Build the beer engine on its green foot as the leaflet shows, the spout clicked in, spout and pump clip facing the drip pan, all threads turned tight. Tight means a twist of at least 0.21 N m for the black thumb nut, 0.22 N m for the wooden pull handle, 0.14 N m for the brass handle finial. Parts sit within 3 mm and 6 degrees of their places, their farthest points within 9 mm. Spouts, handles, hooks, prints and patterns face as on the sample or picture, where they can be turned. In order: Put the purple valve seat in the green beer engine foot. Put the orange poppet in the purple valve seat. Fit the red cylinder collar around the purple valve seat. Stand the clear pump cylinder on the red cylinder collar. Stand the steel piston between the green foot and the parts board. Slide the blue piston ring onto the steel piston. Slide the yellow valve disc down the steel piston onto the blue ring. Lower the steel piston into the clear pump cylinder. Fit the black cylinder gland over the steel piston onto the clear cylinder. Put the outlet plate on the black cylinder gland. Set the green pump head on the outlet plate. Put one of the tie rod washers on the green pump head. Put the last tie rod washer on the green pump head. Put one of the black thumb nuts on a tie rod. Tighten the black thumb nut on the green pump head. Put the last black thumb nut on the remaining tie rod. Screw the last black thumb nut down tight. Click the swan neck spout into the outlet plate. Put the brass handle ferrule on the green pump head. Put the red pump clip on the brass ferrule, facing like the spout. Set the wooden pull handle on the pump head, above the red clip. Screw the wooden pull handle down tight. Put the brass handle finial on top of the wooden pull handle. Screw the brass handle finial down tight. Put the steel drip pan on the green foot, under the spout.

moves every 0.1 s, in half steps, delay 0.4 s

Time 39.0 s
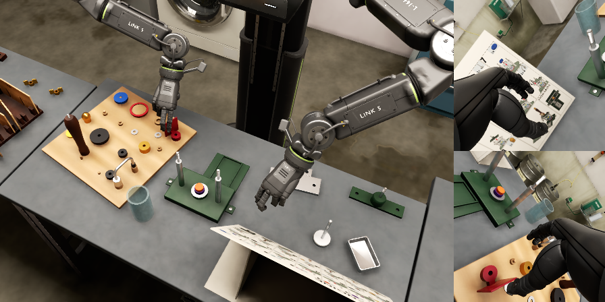C554 R463716439490600501481499402072t513497604i520582606m506582606r491534555l482533550e408643487 L531702367500600500573500569050t513492605i520430606m505429605r491466556l482467550e611621400

R415546582500508500500
R427544571
R445542554502504501500
R466534533
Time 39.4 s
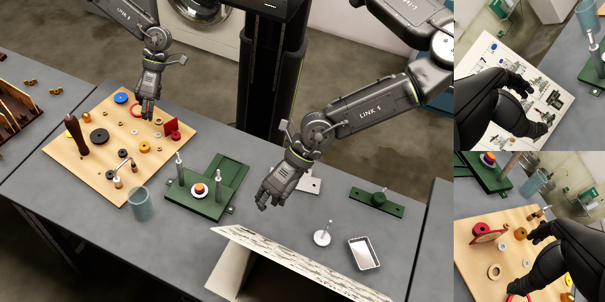C554 R448723454491600502475499403072t513497604i520582606m506582606r491534555l482533550e403640510 L531702367500600500573500569050t513492605i520430606m505429605r491466556l482467550e611621400

hold
hold
hold
hold
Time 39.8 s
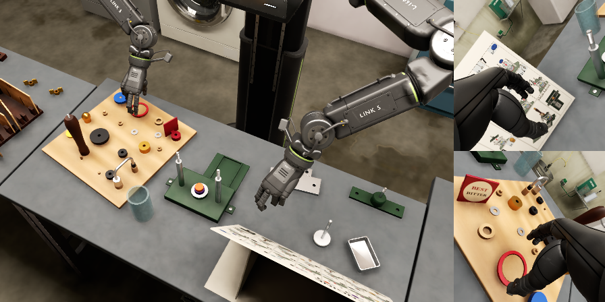C554 R436731466491600502472500404072t513497604i520582606m506582606r491534555l482533550e403637525 L531702367500600500573500569050t513492605i520430606m505429605r491466556l482467550e611621400

hold
hold
R503500499
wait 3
R502516501
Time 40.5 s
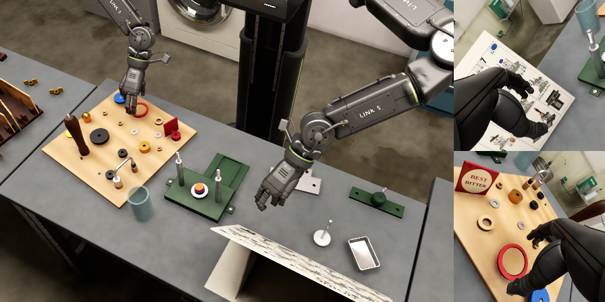C554 R435732467491600503472500404072t513497604i520582606m506582606r491534555l482533550e404637526 L531702367500600500573500569050t513492605i520430606m505429605r491466556l482467550e611621400

R504530501498500499500
R504536501
R501530503
R501518503
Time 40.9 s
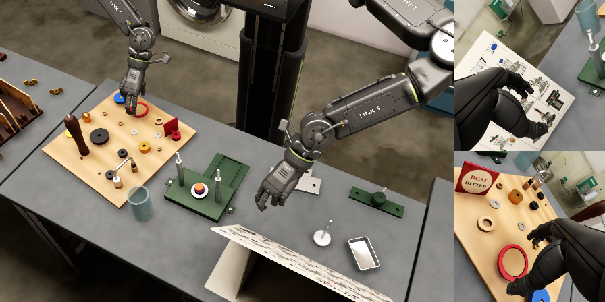C554 R435732467491600503472500404072t513497604i520582606m506582606r491534555l482533550e404638526 L531702367500600500573500569050t513492605i520430606m505429605r491466556l482467550e611621400

hold
hold
Rt500504500i500499499m500498499
Rt500506500i500497499m500496499
